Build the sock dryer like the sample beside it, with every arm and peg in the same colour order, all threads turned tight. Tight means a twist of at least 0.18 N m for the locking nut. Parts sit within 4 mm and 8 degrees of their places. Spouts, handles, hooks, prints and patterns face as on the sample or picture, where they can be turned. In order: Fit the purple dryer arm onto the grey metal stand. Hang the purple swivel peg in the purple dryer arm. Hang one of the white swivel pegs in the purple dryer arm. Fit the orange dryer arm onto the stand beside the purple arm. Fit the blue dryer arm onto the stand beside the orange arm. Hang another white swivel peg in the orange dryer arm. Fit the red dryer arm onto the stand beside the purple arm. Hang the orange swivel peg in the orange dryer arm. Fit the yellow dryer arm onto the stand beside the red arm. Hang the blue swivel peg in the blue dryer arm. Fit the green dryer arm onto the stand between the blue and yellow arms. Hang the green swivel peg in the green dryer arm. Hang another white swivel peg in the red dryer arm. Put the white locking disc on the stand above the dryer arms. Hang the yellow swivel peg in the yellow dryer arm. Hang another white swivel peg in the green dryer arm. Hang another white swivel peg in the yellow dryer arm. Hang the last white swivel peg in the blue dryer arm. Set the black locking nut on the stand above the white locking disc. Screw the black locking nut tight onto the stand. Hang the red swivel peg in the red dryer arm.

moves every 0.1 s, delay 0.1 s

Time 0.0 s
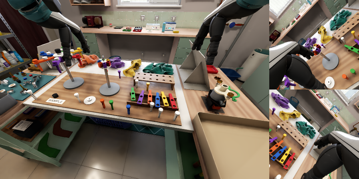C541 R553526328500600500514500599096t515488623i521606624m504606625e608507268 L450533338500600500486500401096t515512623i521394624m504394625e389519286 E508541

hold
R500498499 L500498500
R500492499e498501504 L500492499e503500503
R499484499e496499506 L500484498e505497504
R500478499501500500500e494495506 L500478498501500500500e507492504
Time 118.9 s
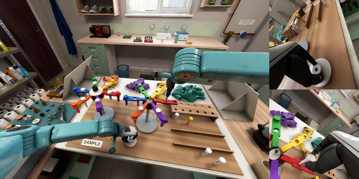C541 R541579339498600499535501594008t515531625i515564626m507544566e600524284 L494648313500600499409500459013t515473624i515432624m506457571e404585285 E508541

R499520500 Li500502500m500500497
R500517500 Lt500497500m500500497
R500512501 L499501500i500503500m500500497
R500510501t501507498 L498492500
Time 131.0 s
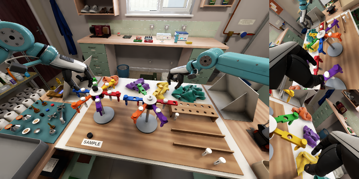C541 R558586361500600501444499583017t515524624i515570625m506543574e607532281 L447563331500600500409500458018t515476624i515430625m506457574e377542277 E508541

R525540480499482500500e516526486
R519545482500482500500e510528491
R513547484500481500500
R510548486500482500500
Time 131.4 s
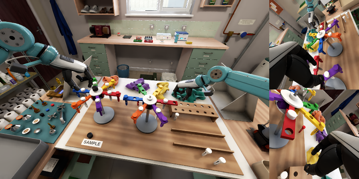C541 R568604353500600501424499565017t515524624i515570625m506543574e614542275 L447563331500600500409500458018t515476624i515430625m506457574e377541277 E508541

R507547488500483500500
R505546489500485499500
R503538493500489499500
R501527496500494500500
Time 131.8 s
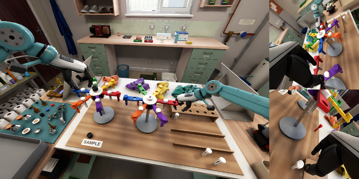C541 R571623348500600500411500546017t515524624i515570625m506543574e613555274 L447562331500600500409500458018t515476624i515430625m506457574e377541277 E508541

R500514499500497500500
hold
hold
hold
R500506500e498499502
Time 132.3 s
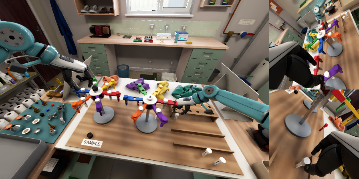C541 R571629348500600500409500542017t515524624i515570625m506543574e610559275 L447562331500600500409500458018t515476624i515430625m506457574e377542277 E508541

R500512500
R500513500
R500511500
R501507500
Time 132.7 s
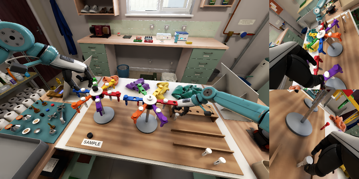C541 R571633348500600500409500542017t515524624i515570625m506543574e609560275 L447563331500600500409500458018t515476624i515430625m506457574e377542277 E508541

R500504500
hold
hold
Rt501503500i500497500
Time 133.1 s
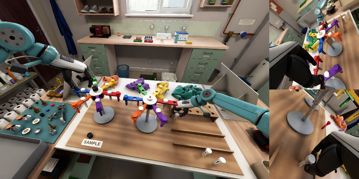C541 R571635348500600500409500542017t515524624i515570625m506543574e608562276 L447563331500600500409500458018t515476624i515430625m506457574e377542277 E508541

Rt500509500i500492500
Rt500502500i500497500
Rt500506499i500494499m500500498
Rt500501499i500498499m500501500
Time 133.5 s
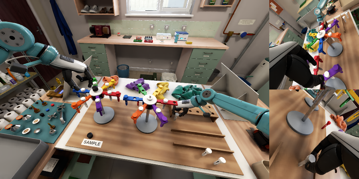C541 R571635348500600500409500542010t515529624i515565626m507543574e608562276 L447563331500600500409500458018t515476624i515430625m506457574e377542277 E508541

Rt501505499i501494499m500500499
R500498500t501505499i501494499m500500497
R500489500
R501477498m500500497
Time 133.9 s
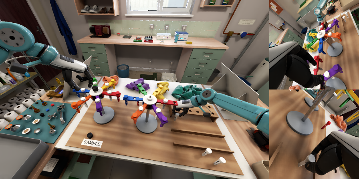C541 R571634348500600500409500542008t515530624i516563625m507543571e609562275 L447563331500600500409500458018t515476624i515430625m506457574e377542277 E508541

R502464492500499500500t500506499m500500497
R503455485500498500500m500500497
R504450481500498500500m500500497e523471483
R505449479499498500500
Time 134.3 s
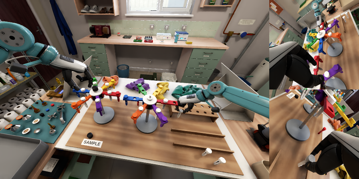C541 R572618343500600501409500541008t515530624i516563625m507544568e615554272 L447563331500600500409500458018t515476624i515430625m506457574e377542277 E508541

R504448480499498500500
R503447482
R500446486499501501500
R497446493499503501500e505476493
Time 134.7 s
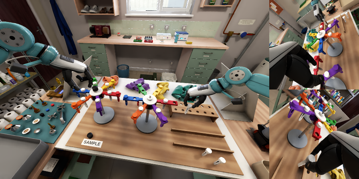C541 R573595335500600500408500539008t515530624i516563625m507544566e623544264 L447563331500600500409500458018t515476624i515430625m506457574e377542277 E508541

R490449505499506500500
R481454517499508500500
R471465527499509500500
R463475532500507500500
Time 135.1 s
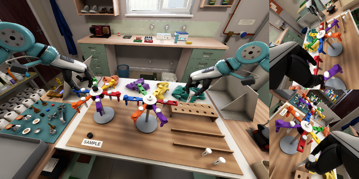C541 R567575339500600499412500548008t515530624i516563625m507544566e622534265 L447563331500600500409500458018t515476624i515430625m506457574e377542277 E508541

R456484531500504500500e467487534
R453489528e464487532
R450494523500499500500
R448497520501497501500
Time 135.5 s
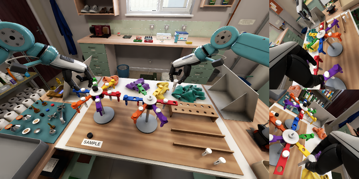C541 R549568351500600498415501552008t515530624i516563625m507544566e609529279 L447563331500600500409500458018t515476624i515430625m506457574e377542277 E508541

R447501518501496501500
R447503516500495500500
R448507513500493500500e454502519
R452510511501493500500e456505516
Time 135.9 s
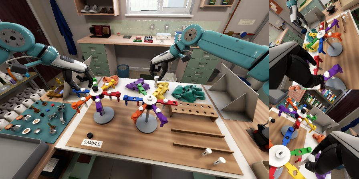C541 R526569358500600498411501546008t515530624i516563625m507544566e590529291 L447563331500600500409500458018t515476624i515430625m506457574e377542277 E508541

R466514508501495500500e467508511
R480516505e481510506
R492510502501499501500e494505502
R498504500
